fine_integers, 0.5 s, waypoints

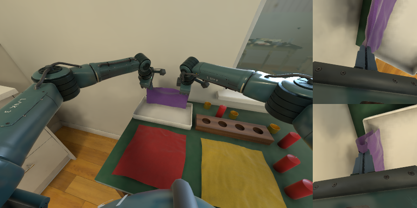R 672 -39 141, 49 -3 -87, -87 8 -49, 2. L 691 160 142, 50 -5 -87, -86 7 -50, 2. Base. Camera 114 16 485, 77 15 -62, 19 -98 0
67192,-3859,14131,-18451,20227,-5210,192,69081,15972,14167,-18523,20224,-5440,217,0,0,0

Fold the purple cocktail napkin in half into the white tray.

65123,-3728,11791,-18502,20201,-5329,0,67002,16150,11889,-18652,20125,-5528,517,21,18,0
